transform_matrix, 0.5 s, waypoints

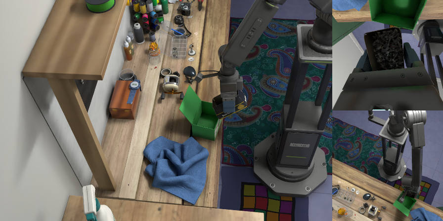R 334 274 146, -7 32 -95, 5 -95 -32, 72. Camera 330 1163 1254, 15 -60 -79, -99 -14 -9
matrix: 0.996 0.054 -0.069 0.334 0.073 -0.945 0.318 0.274 -0.048 -0.321 -0.946 0.146; gripper: 0.072

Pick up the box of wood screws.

matrix: 0.995 0.015 -0.102 0.329 0.046 -0.950 0.309 0.292 -0.092 -0.312 -0.946 0.147; gripper: 0.066
